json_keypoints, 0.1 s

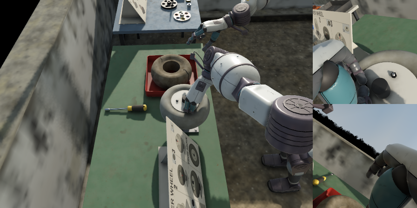R 694 -282 258, 55 15 -82, 80 21 57, 58, tips 21 4 153, 21 111 154, 8 55 93. L 742 45 170, 13 -6 -99, -43 -90 0, 0, tips 25 -45 133, 28 -70 135, 9 -54 90. Base. Camera 836 691 1043, 6 -60 -80, -100 -3 -4
{"right": {"points": [628.2, -299.9, 357.0, 662.4, -290.2, 235.9, 724.9, -273.8, 280.2], "thumb": [21.5, 4.3, 153.2], "index": [21.4, 111.4, 154.4], "middle": [8.0, 54.6, 92.7]}, "left": {"points": [727.1, 51.6, 289.3, 738.0, 35.6, 170.5, 746.5, 53.7, 170.5], "thumb": [24.5, -45.2, 133.0], "index": [27.7, -69.7, 135.1], "middle": [8.6, -54.4, 90.5]}, "base": [0.0, 0.0, 0.000]}

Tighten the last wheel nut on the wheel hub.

{"right": {"points": [628.2, -300.1, 356.9, 662.3, -290.4, 235.7, 725.1, -274.0, 280.2], "thumb": [21.6, 4.2, 153.4], "index": [21.5, 111.5, 154.3], "middle": [8.5, 54.7, 92.2]}, "left": {"points": [727.8, 51.9, 288.9, 738.0, 35.5, 170.1, 747.3, 53.3, 170.1], "thumb": [24.5, -50.3, 130.9], "index": [28.2, -66.2, 134.2], "middle": [8.6, -54.4, 88.0]}, "base": [0.0, 0.1, 0.000]}
